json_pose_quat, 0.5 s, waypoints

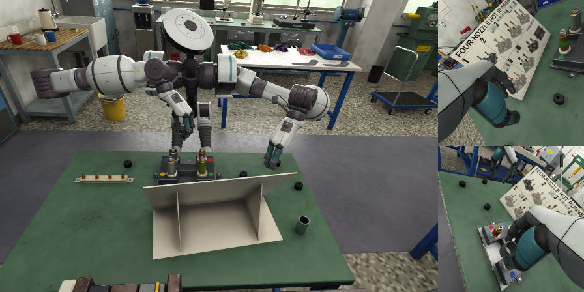R 565 -26 170, 0 0 -100, 77 64 0, 26, tips 20 35 153, 34 81 155, 8 81 154. L 718 328 144, 0 0 -100, -83 56 0, 43, tips 21 -26 153, 34 -90 155, 9 -90 155. Base. Camera 1422 32 717, -81 9 -58, 7 100 6
{"right": {"position": [0.565, -0.026, 0.170], "rotation": [0.001, -0.423, -0.906, 0.002], "gripper": 0.026, "thumb": [0.020, 0.035, 0.153], "index": [0.034, 0.081, 0.155], "middle": [0.008, 0.081, 0.154]}, "left": {"position": [0.718, 0.328, 0.144], "rotation": [0.000, -0.470, 0.883, -0.002], "gripper": 0.043, "thumb": [0.021, -0.026, 0.153], "index": [0.034, -0.090, 0.155], "middle": [0.009, -0.090, 0.155]}, "base": [0.000, 0.000, 0.000]}

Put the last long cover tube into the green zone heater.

{"right": {"position": [0.602, 0.054, 0.171], "rotation": [0.000, -0.423, -0.906, 0.001], "gripper": 0.011, "thumb": [0.024, 0.054, 0.148], "index": [0.033, 0.070, 0.152], "middle": [0.008, 0.073, 0.151]}, "left": {"position": [0.802, 0.404, 0.121], "rotation": [0.002, -0.485, 0.874, 0.001], "thumb": [0.021, -0.026, 0.154], "index": [0.034, -0.089, 0.155]}}
